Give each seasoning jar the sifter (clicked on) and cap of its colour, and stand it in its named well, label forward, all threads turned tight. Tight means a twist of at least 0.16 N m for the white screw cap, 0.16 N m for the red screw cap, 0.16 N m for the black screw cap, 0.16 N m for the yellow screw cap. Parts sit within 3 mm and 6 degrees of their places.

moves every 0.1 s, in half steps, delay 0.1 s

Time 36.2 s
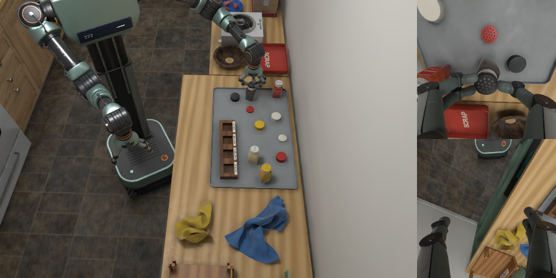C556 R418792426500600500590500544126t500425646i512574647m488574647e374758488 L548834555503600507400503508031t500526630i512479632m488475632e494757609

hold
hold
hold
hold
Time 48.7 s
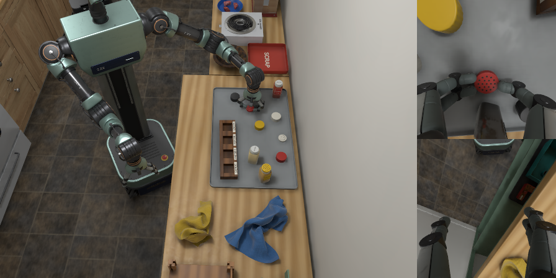C556 R418838426500600500590500544126t500425646i512574647m488574647e374804488 L546856536500600500402500521033t500526630i512476631m488476631e498801600

L534410515500482500500
L556410525500476500500t500494498m500505499
L575424538500472500500t500493497i500505498
L587436551500468500500i500506498m500506498
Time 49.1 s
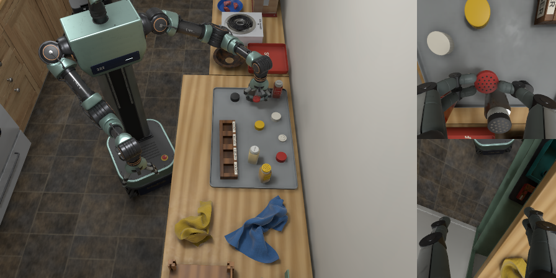C556 R418838426500600500590500544126t500425646i512574647m488574647e374804488 L555839539500600500400500507032t500526630i512477631m488476631e503793600

L586454571500468500500t500492497
L577468584500470500500t500491496i500507497m500507497
L558480587499474498500
L542486588500478497500t500490496i500508497m500508497
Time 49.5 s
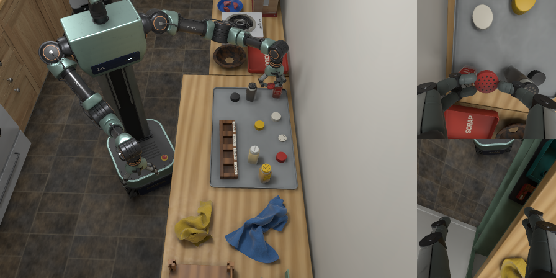C556 R418838426500600500590500544126t500425646i512574647m488574647e374804488 L573831554499600499401499484032t500526630i512477631m488476631e507784599

L526492573502484499500t500490495
L516494558502490499500
L510496539502494499500
L504498526502496499500
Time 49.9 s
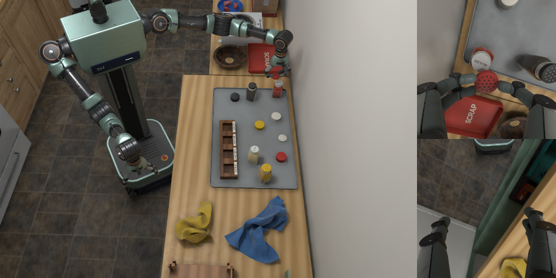C556 R418838426500600500590500544126t500425646i512574647m488574647e374804488 L579829568500600500403500474032t500526630i512477631m488476631e508778604

L499498511
hold
hold
hold
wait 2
